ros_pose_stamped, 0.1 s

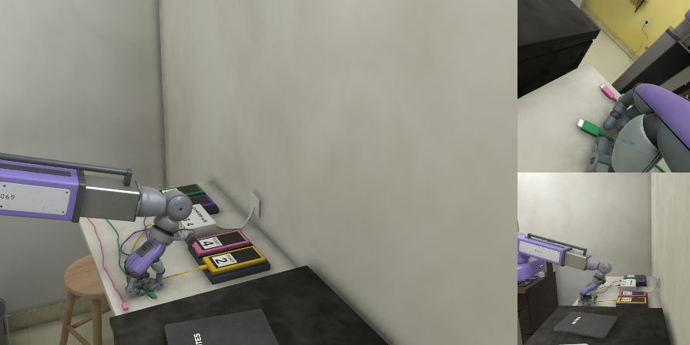R 514 -94 -5, 4 -5 -100, -98 -21 -3, 0, tips 18 34 104, 19 60 103, 6 36 87, -9 32 78, -18 32 70. Base. Camera 263 -1152 781, 42 82 -39, 89 -45 3
pose: {position: {x: 0.5135, y: -0.0942, z: -0.0052}, orientation: {x: 0.776, y: -0.630, z: 0.032, w: 0.005}}
gripper: {position: 0.0000}
thumb: {thumb_x: 0.0175, thumb_y: 0.0341, thumb_z: 0.1038}
index: {index_x: 0.0189, index_y: 0.0602, index_z: 0.1031}
middle: {middle_x: 0.0064, middle_y: 0.0362, middle_z: 0.0866}
ring: {ring_x: -0.0087, ring_y: 0.0316, ring_z: 0.0784}
little: {little_x: -0.0181, little_y: 0.0318, little_z: 0.0702}
base: {forward: 0.0000, left: 0.0000, turn_left: 0.000}

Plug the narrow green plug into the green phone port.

pose: {position: {x: 0.5146, y: -0.0939, z: -0.0093}, orientation: {x: 0.776, y: -0.630, z: 0.031, w: 0.003}}
gripper: {position: 0.0002}
thumb: {thumb_x: 0.0175, thumb_y: 0.0380, thumb_z: 0.1038}
index: {index_x: 0.0189, index_y: 0.0572, index_z: 0.1031}
middle: {middle_x: 0.0063, middle_y: 0.0367, middle_z: 0.0872}
ring: {ring_x: -0.0087, ring_y: 0.0315, ring_z: 0.0784}
little: {little_x: -0.0180, little_y: 0.0328, little_z: 0.0709}
base: {forward: 0.0001, left: 0.0000, turn_left: 0.000}
